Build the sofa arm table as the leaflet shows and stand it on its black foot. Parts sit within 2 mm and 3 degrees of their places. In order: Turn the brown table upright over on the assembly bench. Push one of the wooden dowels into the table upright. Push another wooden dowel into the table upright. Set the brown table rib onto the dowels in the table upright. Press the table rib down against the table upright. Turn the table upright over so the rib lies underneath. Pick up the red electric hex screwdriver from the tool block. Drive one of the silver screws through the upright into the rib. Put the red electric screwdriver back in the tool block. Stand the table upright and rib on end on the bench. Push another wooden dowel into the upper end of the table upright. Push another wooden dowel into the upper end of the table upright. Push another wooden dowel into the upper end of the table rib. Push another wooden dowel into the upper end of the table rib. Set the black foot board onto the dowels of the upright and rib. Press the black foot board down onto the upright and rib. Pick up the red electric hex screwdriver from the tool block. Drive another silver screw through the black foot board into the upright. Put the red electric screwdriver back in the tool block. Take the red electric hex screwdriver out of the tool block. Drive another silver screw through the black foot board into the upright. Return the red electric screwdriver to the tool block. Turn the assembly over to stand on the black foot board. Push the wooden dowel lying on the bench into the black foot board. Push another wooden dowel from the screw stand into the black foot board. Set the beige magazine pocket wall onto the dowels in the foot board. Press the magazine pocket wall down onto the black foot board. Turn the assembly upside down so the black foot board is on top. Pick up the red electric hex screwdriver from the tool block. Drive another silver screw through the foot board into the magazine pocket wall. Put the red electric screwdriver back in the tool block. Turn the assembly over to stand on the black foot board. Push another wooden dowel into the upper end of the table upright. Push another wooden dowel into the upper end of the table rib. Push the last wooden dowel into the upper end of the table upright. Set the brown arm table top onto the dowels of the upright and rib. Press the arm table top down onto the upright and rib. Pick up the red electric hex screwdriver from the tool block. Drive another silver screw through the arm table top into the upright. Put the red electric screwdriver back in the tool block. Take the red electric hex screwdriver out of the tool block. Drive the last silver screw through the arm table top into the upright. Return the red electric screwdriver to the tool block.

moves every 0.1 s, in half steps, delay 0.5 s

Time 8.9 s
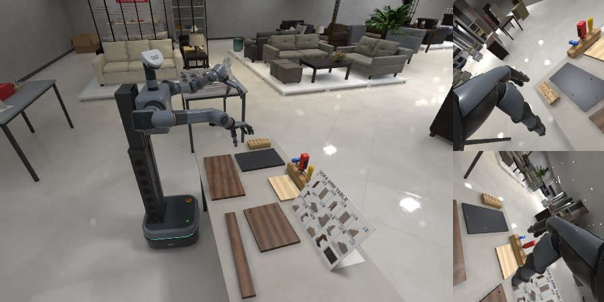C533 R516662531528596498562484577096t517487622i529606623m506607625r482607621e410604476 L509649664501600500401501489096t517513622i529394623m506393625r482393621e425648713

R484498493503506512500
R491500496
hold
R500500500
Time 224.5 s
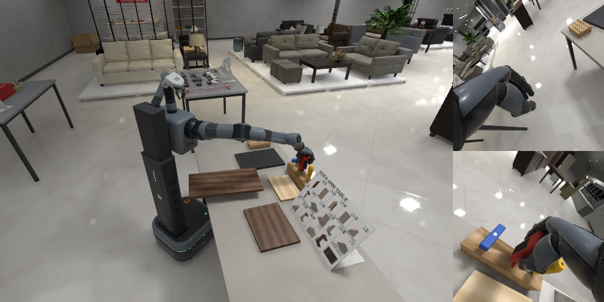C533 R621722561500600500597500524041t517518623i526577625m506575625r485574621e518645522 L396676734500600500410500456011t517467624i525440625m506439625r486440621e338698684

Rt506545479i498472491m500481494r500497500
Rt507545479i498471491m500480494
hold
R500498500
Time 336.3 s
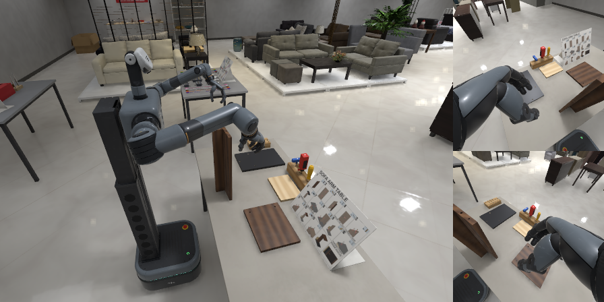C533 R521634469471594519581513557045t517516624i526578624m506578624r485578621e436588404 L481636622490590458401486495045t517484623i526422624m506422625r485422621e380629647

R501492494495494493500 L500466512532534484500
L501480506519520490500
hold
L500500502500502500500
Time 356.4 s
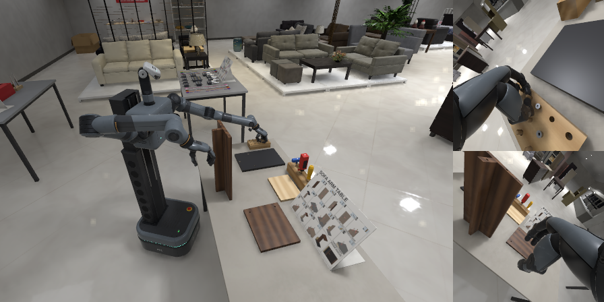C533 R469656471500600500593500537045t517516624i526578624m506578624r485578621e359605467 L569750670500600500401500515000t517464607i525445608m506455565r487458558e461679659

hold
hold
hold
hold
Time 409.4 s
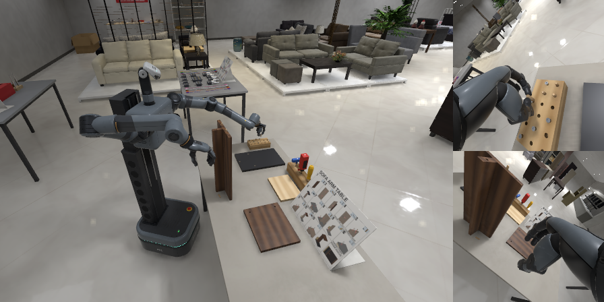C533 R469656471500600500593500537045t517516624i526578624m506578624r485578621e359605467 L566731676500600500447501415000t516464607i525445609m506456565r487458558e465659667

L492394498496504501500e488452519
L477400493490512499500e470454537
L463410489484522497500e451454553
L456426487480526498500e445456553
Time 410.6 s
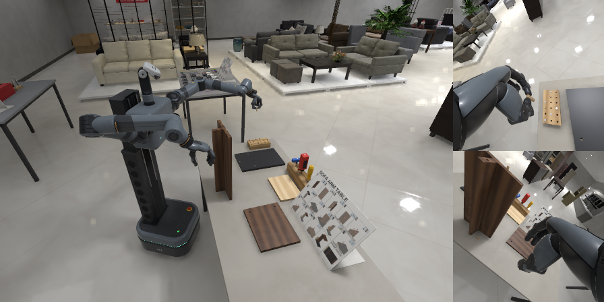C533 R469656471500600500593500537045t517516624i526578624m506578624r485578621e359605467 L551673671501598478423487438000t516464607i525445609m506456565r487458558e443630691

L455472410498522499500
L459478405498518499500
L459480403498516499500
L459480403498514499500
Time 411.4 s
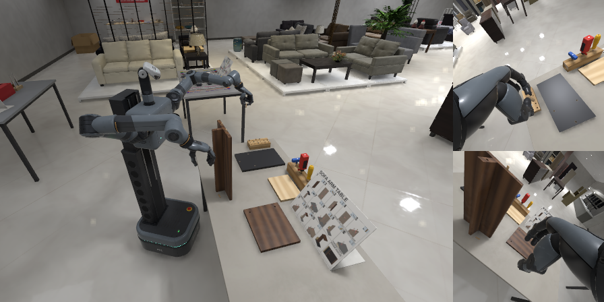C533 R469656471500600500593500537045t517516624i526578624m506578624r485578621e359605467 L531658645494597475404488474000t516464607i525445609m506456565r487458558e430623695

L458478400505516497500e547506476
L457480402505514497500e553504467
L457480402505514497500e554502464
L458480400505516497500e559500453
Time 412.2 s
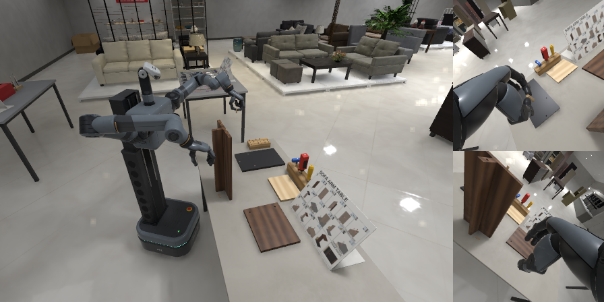C533 R469656471500600500593500537045t517516624i526578624m506578624r485578621e359605467 L512649602492598480400492496000t516464607i525445609m506456565r487458558e444624688

L457480402508514494500
L456480402507514496500e536474411
L456480402508514494500e527468406
L456478402506514493500
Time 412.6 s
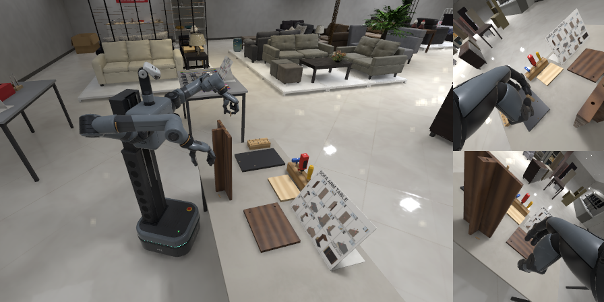C533 R469656471500600500593500537045t517516624i526578624m506578624r485578621e359605467 L503645581493599487400494507000t516464607i525445609m506456565r487458558e457623676

L458482407506514495500
L466498424506512495500
L475512443505508497500
L487512471502504499500
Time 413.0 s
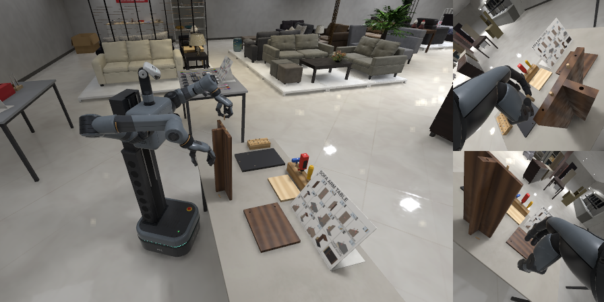C533 R469656471500600500593500537045t517516624i526578624m506578624r485578621e359605467 L494640559496600494402497518000t516464607i525445609m506456565r487458558e468620657

hold
hold
hold
L498506499
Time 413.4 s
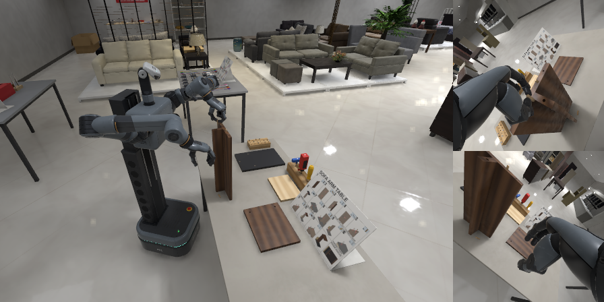C533 R469656471500600500593500537045t517516624i526578624m506578624r485578621e359605467 L486638540499600500404500527000t516464607i525445609m506456565r487458558e472615637

L498512499
L498516499
L499514502
L499508502
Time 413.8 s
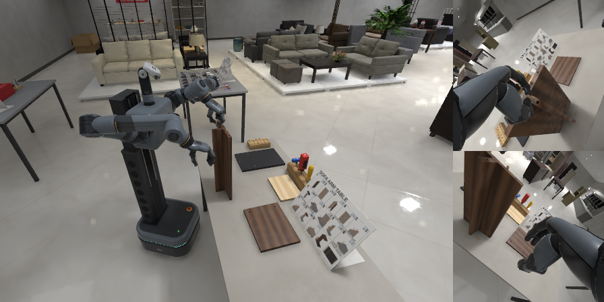C533 R469656471500600500593500537045t517516624i526578624m506578624r485578621e359605467 L485640538500600500404500528000t516464607i525445609m506456565r487458558e472615633

hold
hold
L498504499
L498506499
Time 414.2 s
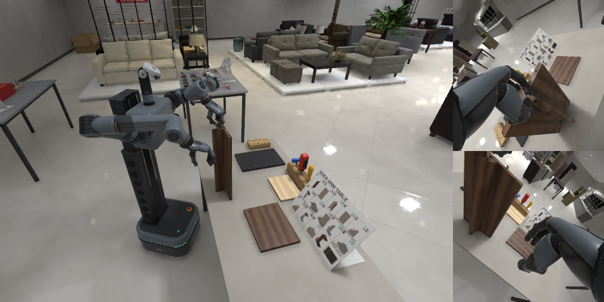C533 R469656471500600500593500537045t517516624i526578624m506578624r485578621e359605467 L484642538500600500404500528000t516464607i525445609m506456565r487458558e472616634

L500506500
L500506500t502497499
L500506500
L500504500
hold
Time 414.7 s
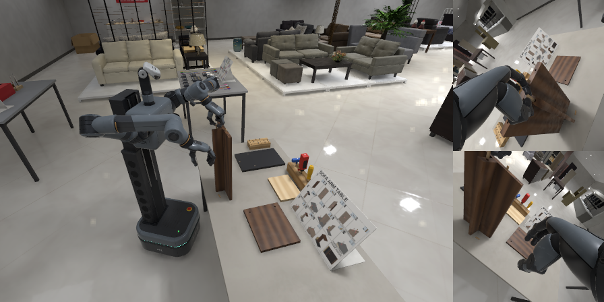C533 R469656471500600500593500537045t517516624i526578624m506578624r485578621e359605467 L484643538500600500404500528000t516464607i525445609m506456565r487458558e472616634

L501504498
hold
hold
Lt502498499i500502499
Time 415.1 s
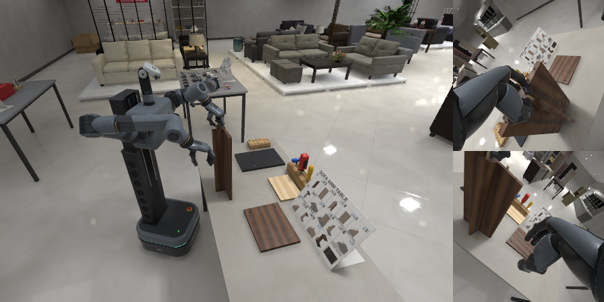C533 R469656471500600500593500537045t517516624i526578624m506578624r485578621e359605467 L484644538500600500404500528000t517464607i525445609m506456565r487458558e473617634

L499500498t501499500i500501500
Lt500501500i500499500
L501498498t500501500
L500488500t500502500i500498500
L498478501501500498500t500502500i500497500
L490478505498500493500t500505500i500493500m500500502r500500501
L482484511495500488500m500501505r500501505e494484515
L483494514496500486500t501503500m500500506
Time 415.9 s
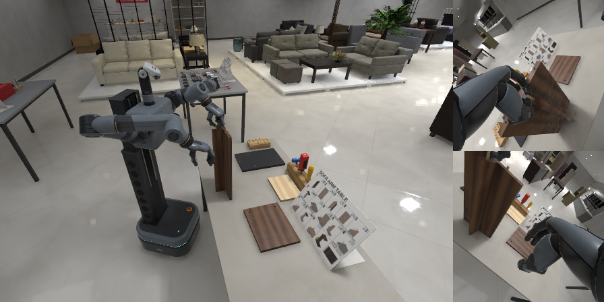C533 R469656471500600500593500537045t517516624i526578624m506578624r485578621e359605467 L484644538500600500404500528000t517464607i525445609m506456565r487458558e473617634

L487504511497500489500m500500506r500501505
L492512506m500500505r500501504
L499516502
L502520501m500500502r500500502
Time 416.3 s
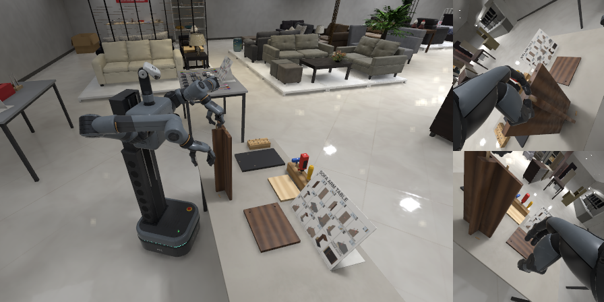C533 R469656471500600500593500537045t517516624i526578624m506578624r485578621e359605467 L483641539503600499404503528004t516468607i525440609m506456566r487458559e472614635

L500524500
L500528500i500499502r500500501
L500530500i500498503
L500534500i500498504
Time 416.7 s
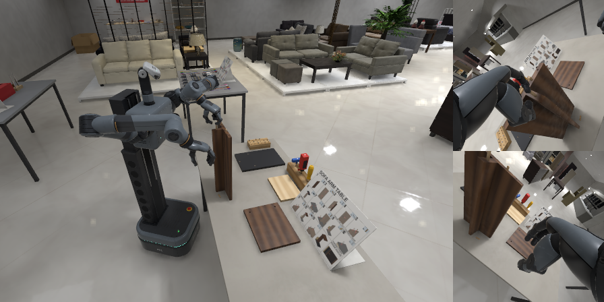C533 R469656471500600500593500537045t517516624i526578624m506578624r485578621e359605467 L481641540510599497404511528007t517470607i525437608m506457573r487460565e472615637

L499540502i500497505
L499544502i500497506
L500546500i500496507
L502544501i500496508
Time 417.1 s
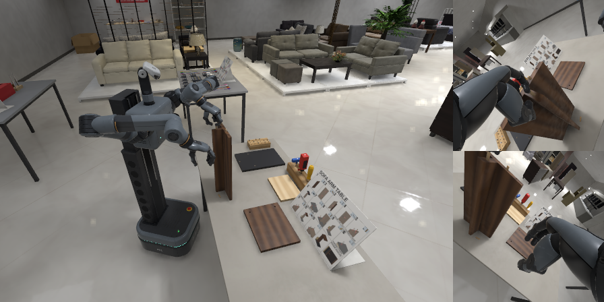C533 R469656471500600500593500537045t517516624i526578624m506578624r485578621e359605467 L481643540511599496404512527006t517470607i525438606m506456574r487460566e472616637

L502542501i500495509
Li500494509
Li500492510
Li501491510
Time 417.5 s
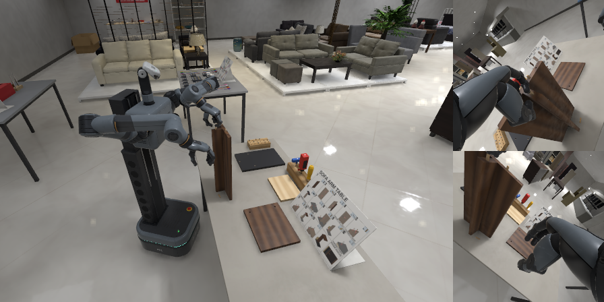C533 R468656471500600500593500537045t517516624i526578624m506578624r485578621e359605467 L481645540512599495405513527006t517470607i525439605m506456574r487460567e472617638

L502544501i501491510
L502548501
Li500493509
L507502498500500500500t500501500i501493509
hold
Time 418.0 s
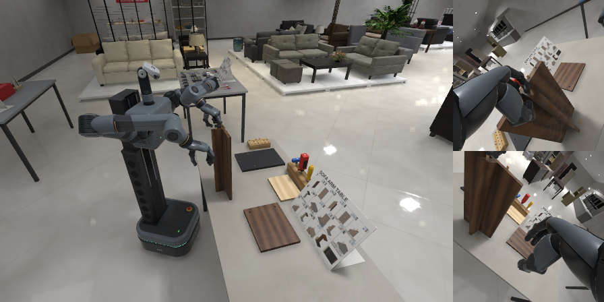C533 R468656472500600500593500537045t517516624i526578624m506578624r485578621e359605467 L481645540513599494405514527006t517470607i525439606m506456574r487460567e472617638

hold
hold
L501514496i501494503
Li501494502
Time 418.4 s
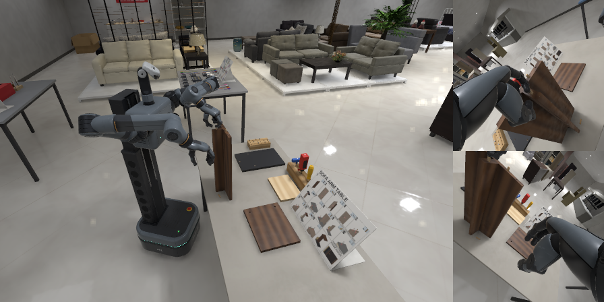C533 R468656472500600500593500537045t517516624i526578624m506578624r485578621e359605467 L481645540513599493405514527007t517470607i525437608m506456574r487460567e472617638

hold
Li501494501
L505510497t500499500i500495501
L503504497
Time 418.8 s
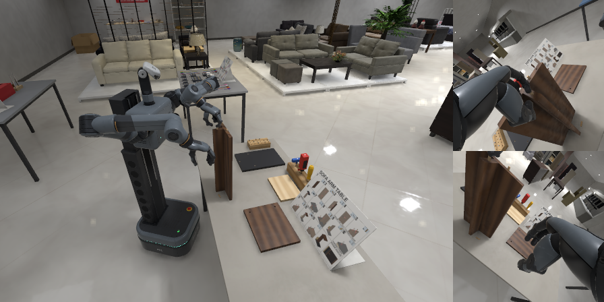C533 R469656471500600500593500537045t517516624i526578624m506578624r485578621e359605467 L481644540514599492405516526008t517471607i525436612m506456574r487460567e472617638

L503494497
L503482497501500502500i500497501
L501472498i500502498
L500466500i500505497
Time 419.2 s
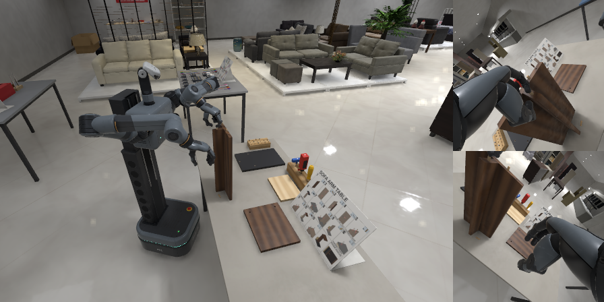C533 R469656471500600500593500537045t517516624i526578624m506578624r485578621e359605467 L481644540514599493405515526008t517471607i525436611m506456574r487460567e472617638

L499470502
L500484500
R500502500
hold
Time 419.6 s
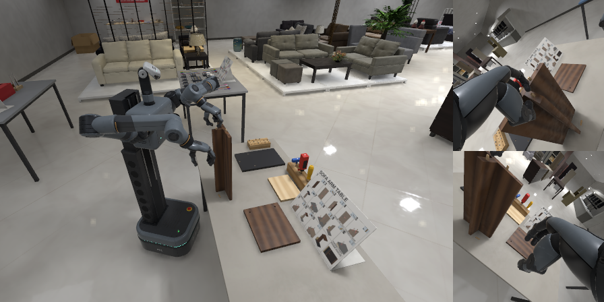C533 R469656471500600500593500537045t517516624i526578624m506578624r485578621e359605467 L482643540513599494405514527010t517470607i526432612m506456574r487460567e472616638

hold
L494488519
L491474539
L489468547
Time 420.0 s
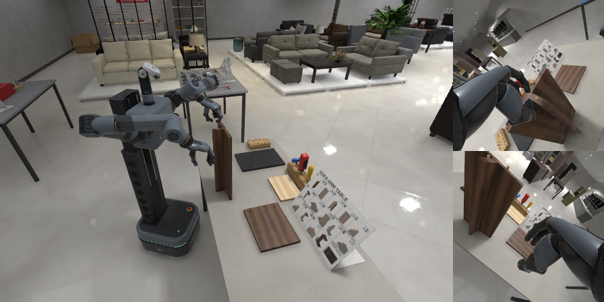C533 R469656471500600500593500537045t517516624i526578624m506578624r485578621e359605467 L482637540512599494405514527007t517470607i525436609m506456574r487460567e471614637

L489468547
L490468543
L491472539e485486531
L495482524
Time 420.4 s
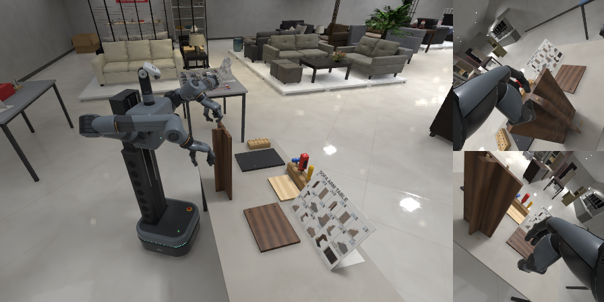C533 R469656471500600500593500537045t517516624i526578624m506578624r485578621e359605467 L481635542513599494405514527007t517470607i525437609m506456574r487460567e471613640

R500500500 L498494508
hold
hold
hold
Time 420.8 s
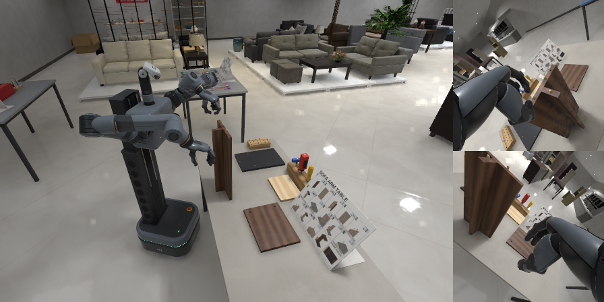C533 R469656471500600500593500537045t517516624i526578624m506578624r485578621e359605467 L479629551513599493405514527007t517470607i525437609m506456574r487460567e469612647

B501500499
B506500490
B515500474
R503502497 B526499456
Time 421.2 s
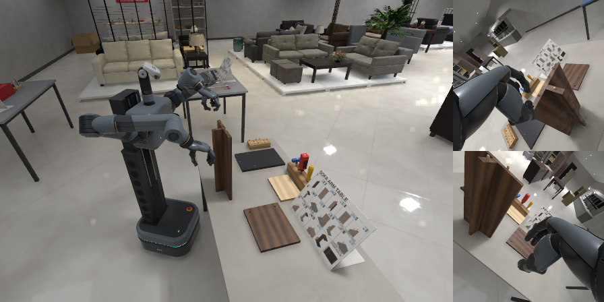C533 R469656471500600500593500537045t517516624i526578624m506578624r485578621e359605467 L478627554513599494405514527007t517470607i525437609m506456574r487460567e468611649

L508504492 B534498443
R504506491 B538498437
L501502494 B538498438
B535498443
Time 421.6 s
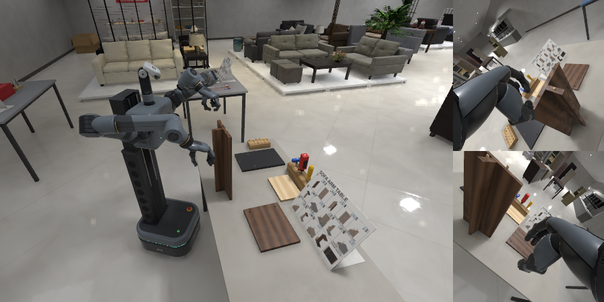C533 R468656470500600500594500535045t517516624i526578624m506578624r485578621e358605466 L479627552513599493405514528007t517470607i525437609m506456574r487460567e473611645

B528498453
B519499470
R498498504 B509500489
R502496508 L500498508
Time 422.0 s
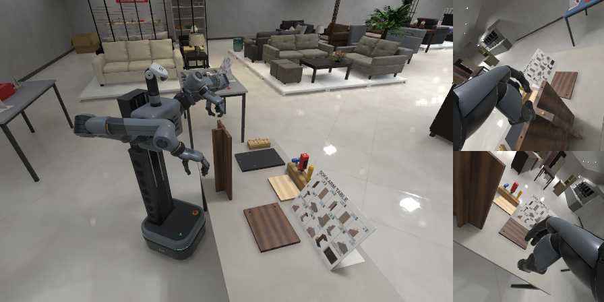C533 R462657448500600500598500518045t517516624i526578624m506578624r485578621e352605466 L487627528511599492411513544007t517470607i525437609m506456574r487460567e497611621

R500496508
hold
hold
hold
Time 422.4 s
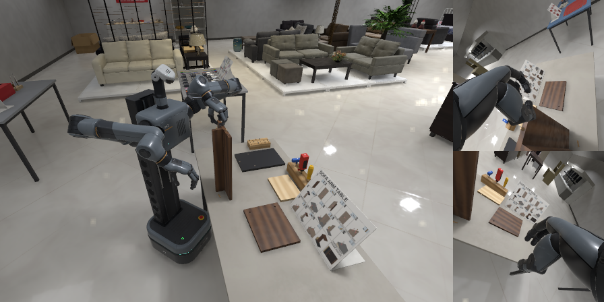C533 R454657435500600500600500506045t517516624i526578624m506578624r485578621e348605466 L489627511510599490418513555007t517470607i525437609m506456574r487460567e508611605

hold
hold
L498498502
hold
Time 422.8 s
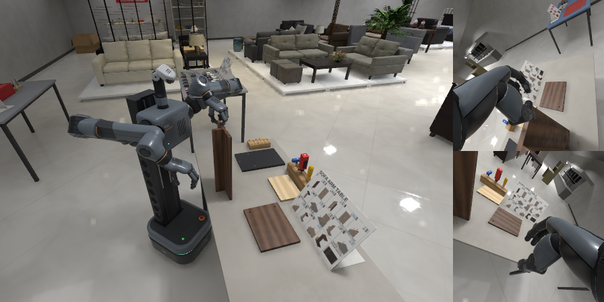C533 R455656436500600500600500506045t517516624i526578624m506578624r485578621e349605465 L489627512510599490418514555007t517470607i525437609m506456574r487460567e509611605

L500500500 E501501
E516506
E545515
E575524
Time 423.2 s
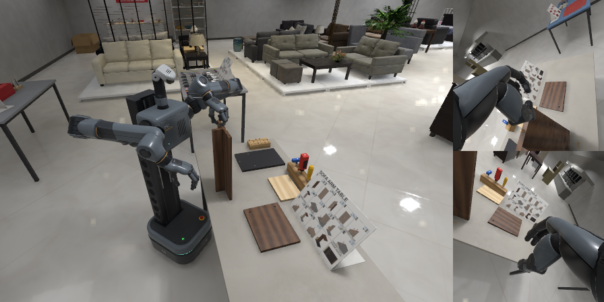C533 R455656435500600500600500506045t517516624i526578624m506578624r485578621e349605465 L490627511510599490418514555007t517470607i525437609m506456574r487460567e509611605

E592529
L500500500 E587528
E560519
hold
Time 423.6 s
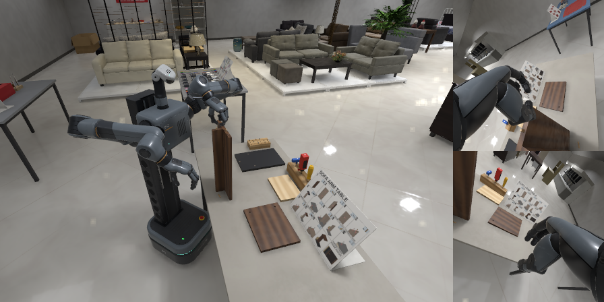C533 R455656435500600500600500506045t517516624i526578624m506578624r485578621e349605465 L490627511510599490418514555007t517470607i525437609m506456574r487460567e509611605

hold
hold
hold
hold
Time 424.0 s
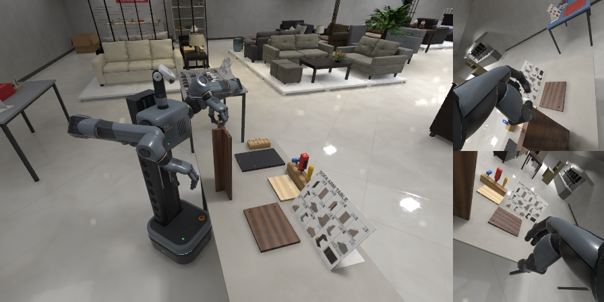C533 R455656435500600500600500506045t517516624i526578624m506578624r485578621e349605465 L490627512510599490418514555007t517470607i525437609m506456574r487460567e509611605

hold
hold
Lt500502503i500497504m500500503
Lt499511511i501486513m500498517r500501509
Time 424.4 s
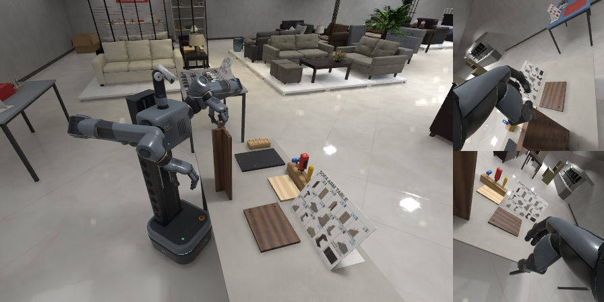C533 R455656435500600500600500506045t517516624i526578624m506578624r485578621e349605465 L490627511510599490418514555007t517470607i525437609m506456574r487460567e509611605

Lt499526516i502470516m500479539r500492534
Lt500533513i503464510m500455546r498467552
Lt501531504i503472501m500445533r496440544
Lt501519499m500455512r495445522
Lt500510498m500475501r497462503
Lm500489499r498483498
hold
L503500504t500499501i500502501m500501500r500500499
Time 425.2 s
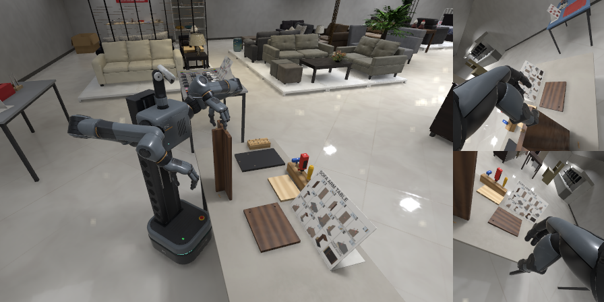C533 R455656435500600500600500506045t517516624i526578624m506578624r485578621e349605465 L490627511510599490418514555067t516499624i528402626m506429620r486445611e509611605

L528500524500492504500t500493502i499507501m500507500r501507500
L561500553502480510500t500489502i499512501m500512500r501512500
L580500570503474512500t500487501i499511500m500511499r501512500
L584500576504474511500i500503499m500504499r500505500
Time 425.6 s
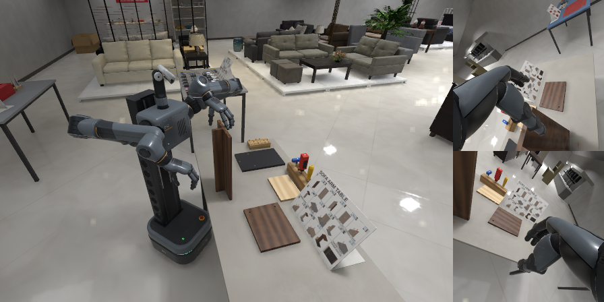C533 R455656435500600500600500506045t517516624i526578624m506578624r485578621e349605465 L490627511510599490418514555096t517513622i529395624m506394625r482395621e509611605

L582498576504476511500t500494500i500502500m500505500r500504500
L579498572504478511500t500499501i500504501m500502501e485508570
L576498573503478508500t500508498i500502500m500501500r500501500
L575500575503478508500t500502499m500501500r500501500
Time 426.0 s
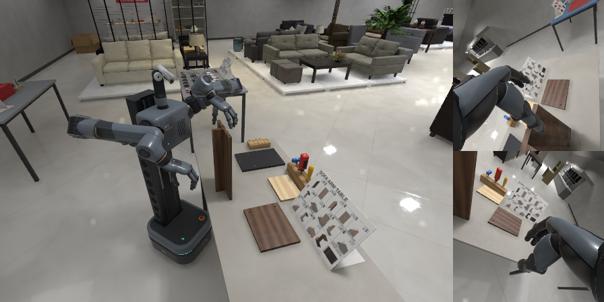C533 R455656435500600500600500506045t517516624i526578624m506578624r485578621e349605465 L496627517507599491413510549090t517508623i528403625m506400625r483401621e509613611

L575500577503480508500t500501499
L576500578503482508500t500498499
L576500579503484508500t500497500m500501500
L574500578503484508500t500483501i499510501m500506500
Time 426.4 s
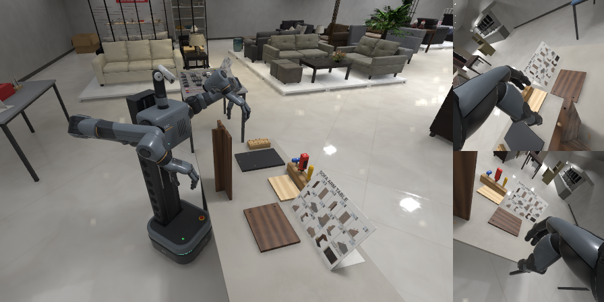C533 R455656435500600500600500506045t517516624i526578624m506578624r485578621e349605465 L514627534500600494405502532073t517498625i528409625m506407625r483408621e507616627

L571500579504484506500t499500500i500499500m500501500
L570500581502486505500t500501499i500498500m500499500e476498533
L569500583502486505500e477498531
L568500582502488505500e483500523
